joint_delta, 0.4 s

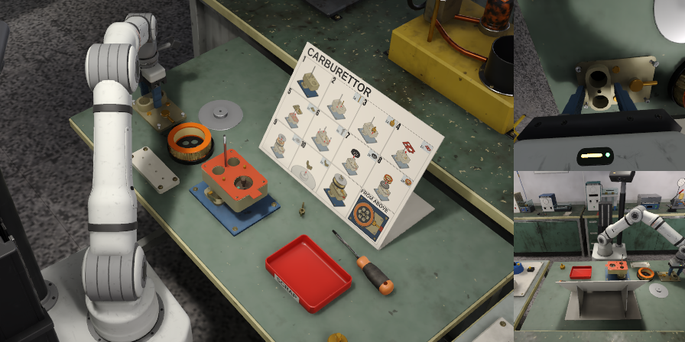R joints -54 40 79 0 61 52, 426 510 31, -1 -1 -100, 5 -100 1, 52. Torso joints 352. Base. Camera -184 -829 1292, 40 55 -73, 81 -58 0

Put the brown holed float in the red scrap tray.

R509485491500524503476 B500500500
